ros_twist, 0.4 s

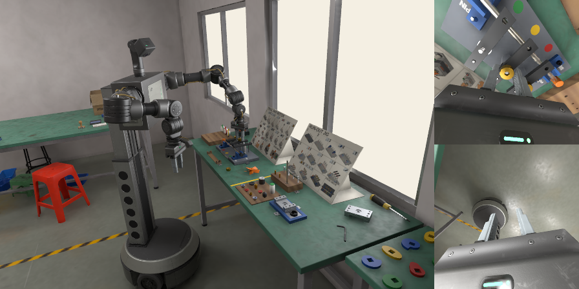R 364 -433 217, 0 0 -100, -17 -98 0, 41. L 579 253 104, 0 0 -100, -87 49 0, 33. Base. Camera 802 -1637 810, -19 91 -36, 98 17 -7

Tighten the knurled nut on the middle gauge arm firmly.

right_twist: {linear: {x: 0.000, y: 0.000, z: 0.000}, angular: {x: 0.00, y: 0.00, z: 0.00}}
right_gripper: {position: 0.041}
left_twist: {linear: {x: 0.001, y: 0.000, z: -0.003}, angular: {x: 0.00, y: 0.00, z: 1.27}}
left_gripper: {position: 0.033}
cmd_vel: {linear: {x: 0.000, y: 0.000}, angular: {z: 0.000}}
